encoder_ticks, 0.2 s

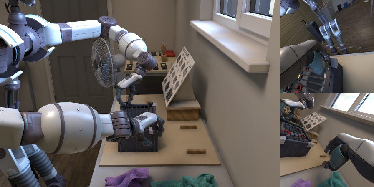R joints 88 76 -99 113 129 -11 -55, 632 -267 1036, 32 35 -88, 59 66 47, 36, tips 21 29 153, 34 86 155, 9 86 154. L joints 103 48 -110 106 126 -77 -105, 497 163 1007, -3 -3 -100, 88 47 -4, 14, tips 21 -41 152, 34 -77 155, 8 -74 154. Torso joints 551. Base. Camera 606 -1193 1588, -2 93 -37, 100 1 -3
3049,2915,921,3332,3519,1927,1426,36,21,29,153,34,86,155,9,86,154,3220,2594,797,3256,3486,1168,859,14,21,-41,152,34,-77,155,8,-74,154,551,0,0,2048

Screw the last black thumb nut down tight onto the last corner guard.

3048,2914,920,3331,3519,1927,1426,36,21,29,153,34,87,155,9,87,155,3231,2511,780,3235,3435,1019,659,0,23,-54,149,32,-67,152,8,-67,151,552,0,0,2048
